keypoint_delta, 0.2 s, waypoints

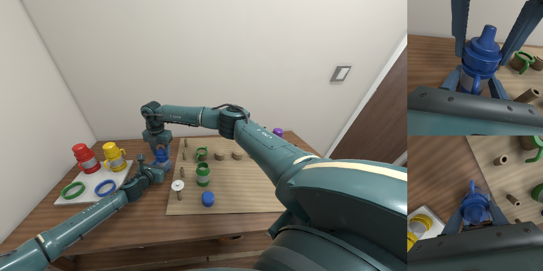R -191 413 467, 0 100 0, 97 0 -23, 57. L -192 468 467, 23 30 92, 97 2 -25, 57. Base. Head -35 34. Camera 1334, 0 56 83, 100 0 0

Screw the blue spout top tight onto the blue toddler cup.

R501500500521499524474500473 L501500500489500504507500499 B500500500 E505501
